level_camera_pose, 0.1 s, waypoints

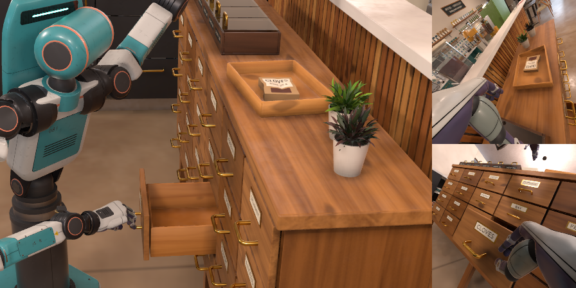R -222 1032 1643, 31 77 55, 70 -58 41, 12, tips 15 34 122, 21 61 122, 4 61 123, -13 62 119, -28 63 108. L 86 392 1930, 0 100 0, -80 0 60, 93, tips 15 10 122, 21 -103 119, 4 -105 123, -13 -106 119, -28 -102 98. Camera 1572, 2 42 91, 100 -4 0
R444758661531577555570442541012t500500500i500500500m500500500r500500500l500500500 L521598732500600500420500560093t500500500i500500500m500500500r500500500l500500500

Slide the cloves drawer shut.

R446765677532577556570442541012t501501500r500501500 L521598733500600500420500560093
